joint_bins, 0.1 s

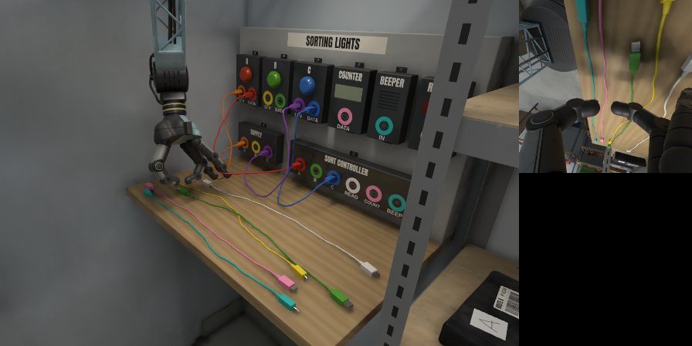R joints -10 63 24 101 128 -52 -116, 593 204 64, -13 -38 -91, 98 7 -17, 16, tips 0 -21 158, 30 123 158, 0 19 160, -30 124 157. Torso joints 740. Camera 255 -535 447, 57 71 -40, 79 -62 3

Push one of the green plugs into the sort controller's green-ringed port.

129 126 130 127 129 125 125 28 128 128 128 128 128 128 128 128 128 128 128 128 128
